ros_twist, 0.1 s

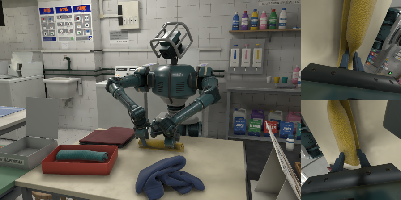R 436 -64 864, -49 1 -87, 87 -1 -49, 40. L 423 89 853, -69 -1 -72, -72 0 69, 14. Base. Camera 1731 385 1397, -93 -30 -22, -30 95 -2

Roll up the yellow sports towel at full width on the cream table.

right_twist: {linear: {x: -0.001, y: 0.002, z: 0.046}, angular: {x: 0.00, y: -0.48, z: 0.00}}
right_gripper: {position: 0.044}
left_twist: {linear: {x: 0.000, y: 0.000, z: 0.000}, angular: {x: 0.00, y: 0.00, z: 0.00}}
left_gripper: {position: 0.008}
cmd_vel: {linear: {x: 0.000, y: 0.000}, angular: {z: 0.00}}
